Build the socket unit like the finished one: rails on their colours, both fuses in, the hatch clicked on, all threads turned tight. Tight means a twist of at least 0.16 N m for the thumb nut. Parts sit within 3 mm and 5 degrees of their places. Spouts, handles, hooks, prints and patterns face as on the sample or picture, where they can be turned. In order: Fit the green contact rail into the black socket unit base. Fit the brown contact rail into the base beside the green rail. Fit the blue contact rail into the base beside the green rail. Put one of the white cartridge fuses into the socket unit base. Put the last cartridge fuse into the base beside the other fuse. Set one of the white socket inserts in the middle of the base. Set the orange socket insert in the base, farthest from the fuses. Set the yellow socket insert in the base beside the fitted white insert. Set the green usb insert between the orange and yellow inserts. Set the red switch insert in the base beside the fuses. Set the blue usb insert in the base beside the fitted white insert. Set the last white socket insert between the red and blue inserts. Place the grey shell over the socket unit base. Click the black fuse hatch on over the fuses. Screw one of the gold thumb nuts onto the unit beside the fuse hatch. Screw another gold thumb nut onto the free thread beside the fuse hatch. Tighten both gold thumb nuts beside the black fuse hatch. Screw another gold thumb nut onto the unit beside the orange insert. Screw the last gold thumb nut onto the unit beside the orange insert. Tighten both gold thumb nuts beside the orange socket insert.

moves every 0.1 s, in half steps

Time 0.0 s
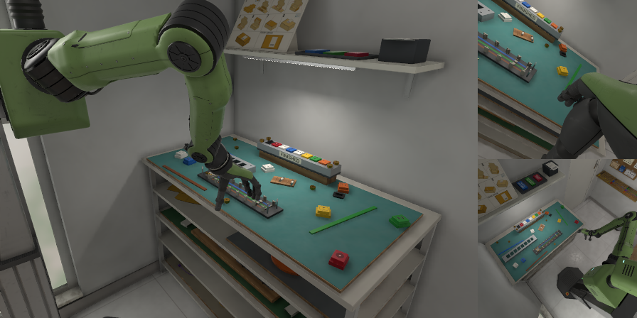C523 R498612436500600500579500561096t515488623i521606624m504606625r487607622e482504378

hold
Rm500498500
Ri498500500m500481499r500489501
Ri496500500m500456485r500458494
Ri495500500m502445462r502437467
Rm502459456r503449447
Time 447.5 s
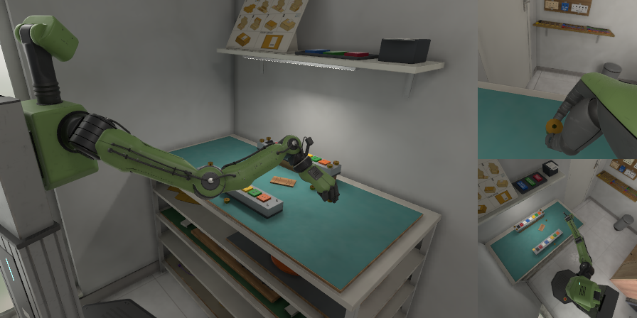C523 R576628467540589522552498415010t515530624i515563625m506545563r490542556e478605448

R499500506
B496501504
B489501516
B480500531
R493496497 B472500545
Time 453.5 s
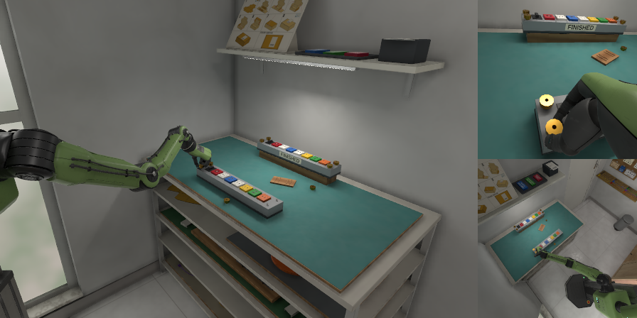C523 R459647572487592536599509514012t515528625i515564625m506545563r490542556e420614480

R500496502486490503500
R498496502491486496500
R498498500492482491500
R498500500492480491500m500499503r500499502
R498500502492482491500m500500506r500499505
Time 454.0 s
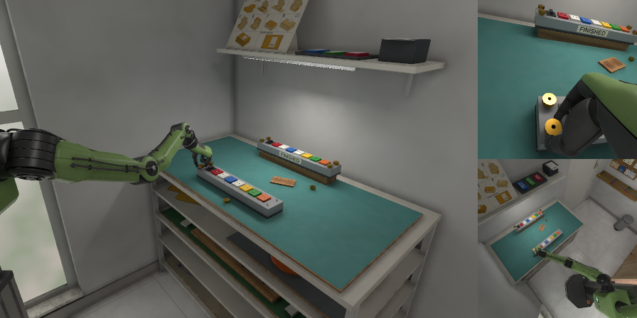C523 R459646572486596525596507526014t515527624i515566625m506544564r490542556e419611483

R497498505492482491500i500501500m500498505r500499505
R496498503492480491500m500500506r500499506
R498498502492480491500m500500505r500499505
R498498502492482491500m500501505r500499504
R498500502491482494500m500500502
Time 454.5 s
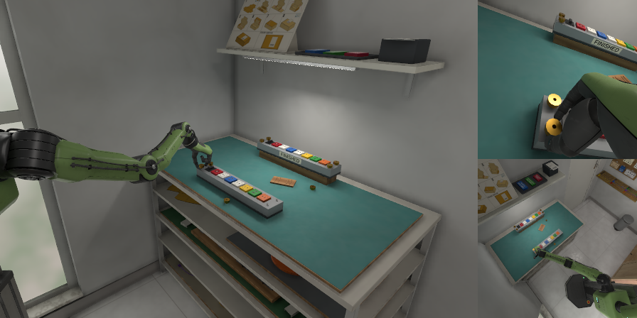C523 R459646572490598515590503543014t515527624i515568625m506543573r490540565e419610484

R498500502491482494500m500500502r500500501
R498498502492480491500
R498498502492480491500r500500501
R498500502490482492500
R498500502491482494500
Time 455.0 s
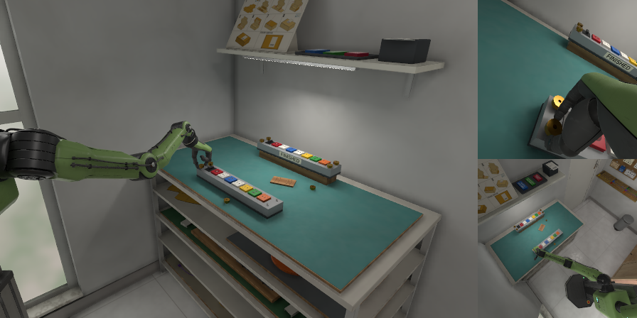C523 R459646572495600506582501557014t515527624i515568625m506543574r490540566e418608485

R500500502493482493500
R514498499495490493500
R524500498
R506500513503500504500
R481500528507500507500
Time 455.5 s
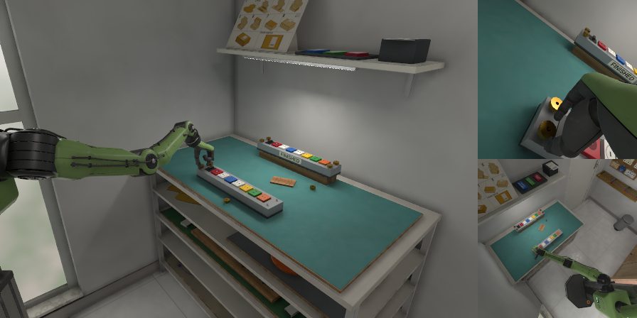C523 R462646573498600501576501565018t513522625i515568625m506543574r490540566e418605487

R466500514505500503500
R467500488498500498500t504507499
R492502465493500493500
R519498462493500493500t501501500
R536500483t500499500
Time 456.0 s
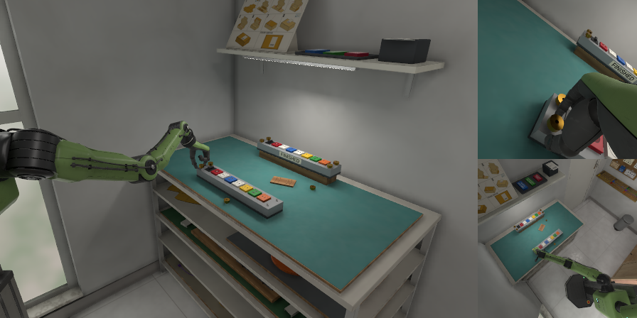C523 R458646570501600500576500565016t516528624i515573626m506543574r490540566e418611484

R531500515500500502500i500493499
R505500536507500507500i500497500
R476500537509500506500i500499500
R464498515
R469500485500500498500t504506500
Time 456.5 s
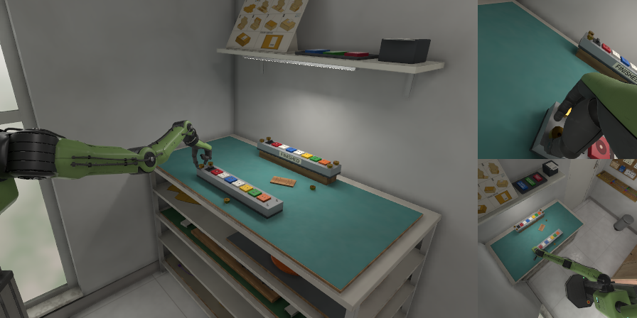C523 R458646575497600503576500565016t515524624i515567625m506543574r490540566e417606487

R495502464493500493500t501503500
R521500462491500494500t500501500
R536502483493502497500
R531500513502502502500i500494499
R504498534507500507500
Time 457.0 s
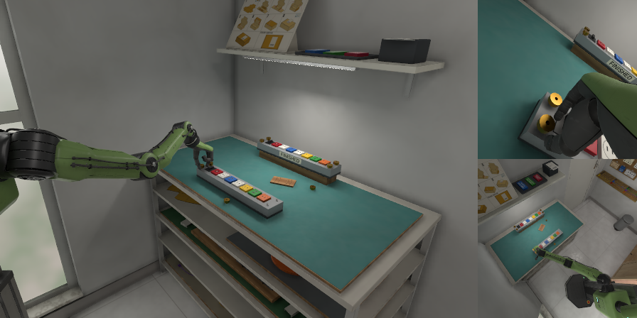C523 R462646571500600500576500565014t515527624i515567625m506543574r490540566e419607485

R479500538507498507500i500499500
R464498517i499500500
R469498485500500498500t504506499
R494502465493502495500i500501500
R521500462493502493500
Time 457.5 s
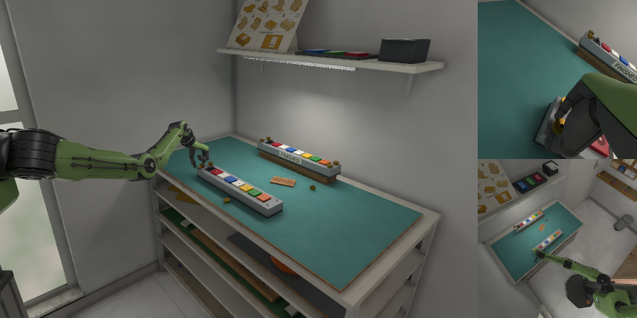C523 R456646572499600501576500565016t515527624i515572626m506543574r490540566e417610485

R536502483i500495499
R531500513500500502500t499499500i500493499
R505498536507500507500i500497500
R478500537509500506500i500499500
R464498515505498503500t504503500
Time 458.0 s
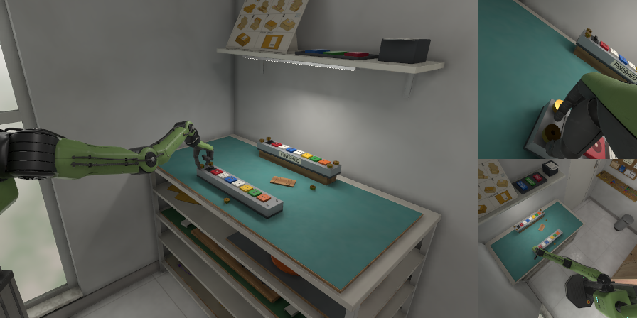C523 R461646574497600502576501565019t511521624i515567625m506543574r490540566e417604488

R469498485498500498500t505506500i500501500
R494502465493500493500t502503500
R521500462492500491500t500501500
R536502483495502497500i500495499
R531500515501502504500i500493499
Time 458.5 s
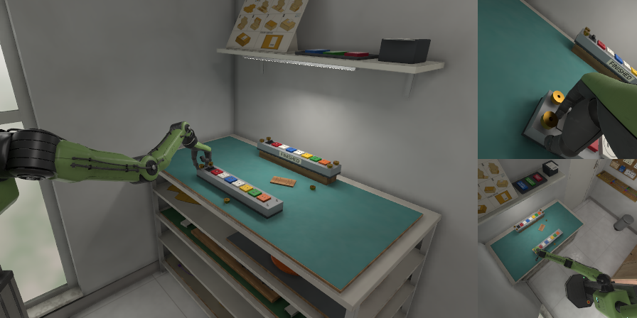C523 R460646569501600499576500565015t515527624i515569626m506543574r490540566e419610484

R505498536507500507500i500497500
R476500537509498506500i500499500
R464498515505498503500
R471498485500500498500t505506500
R495502464493500493500t502503500i500501500
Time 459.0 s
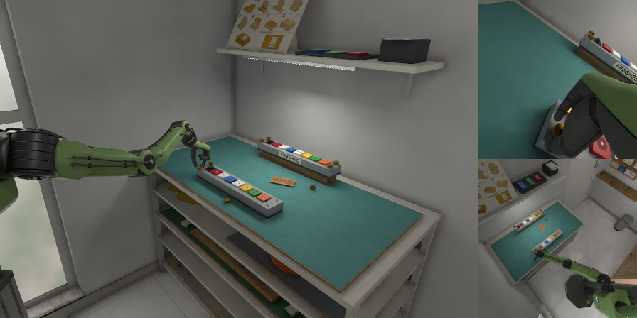C523 R456646574498600502576500565014t515526624i515567625m506543574r490540566e417608486

R521500462491500494500t500501500
R536502483495502497500t499499500i499495499
R531500513502500502500t499499500i500493499
R504498534507500507500i500498500
R477500539508500509500
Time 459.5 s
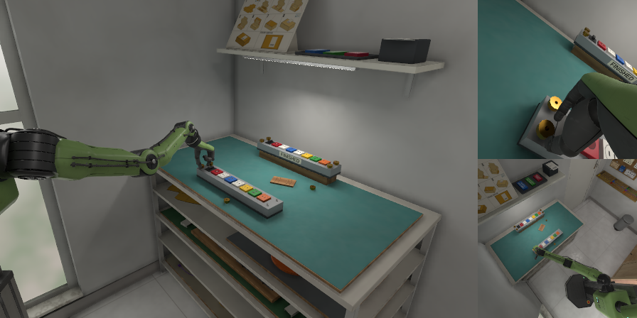C523 R462646573498600501576501565017t512524625i515567625m506543574r490540566e418605487

R464500515505500503500
R469498485499500496500t505506499
R494502465493500493500t502503500
R522500463493500493500
R536502483t499500500
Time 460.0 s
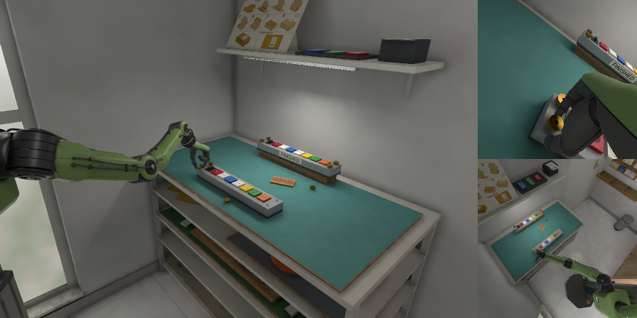C523 R458646570501600500576500565016t516527625i515572626m506543574r490540566e418611484

R531500513500500502500i500493499
R504498534507500507500i500498500
R478500537510500508500
R464498515505500503500
R469498485500500498500t505506500
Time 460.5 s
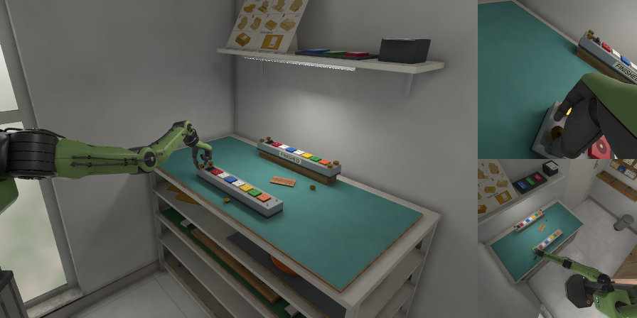C523 R458646575497600503576500565016t514524625i515567626m506543574r490540566e417605488

R494502465493500493500t502503500
R522500463491500494500t501501500
R536502483495502497500
R531500513502500502500i500493498
R506498533507500507500i500498499
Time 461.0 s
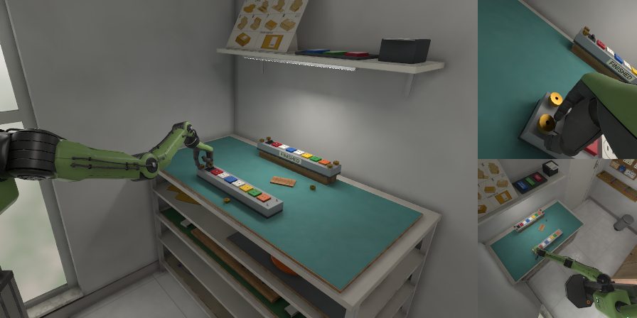C523 R462646571500600500576500565013t516527625i515567626m506543574r490540566e419607485

R481500540508500509500
R477498529507498505500
Ri500501500
Rt502506499
Rt501504499
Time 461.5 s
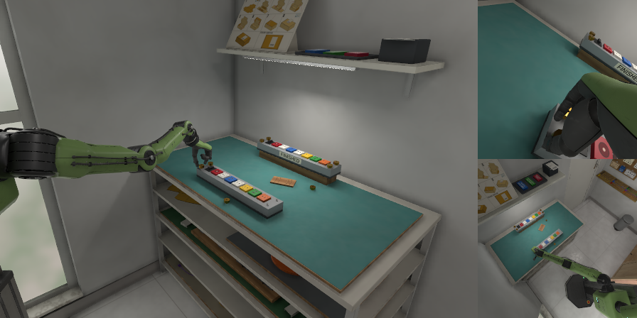C523 R459646577496600504576500565015t516525625i515567625m506543574r490540566e417603489

R500500500t500504499
R502500500
R495500493t499503499
R480500479497502496500t498503499
R484502466493500495500
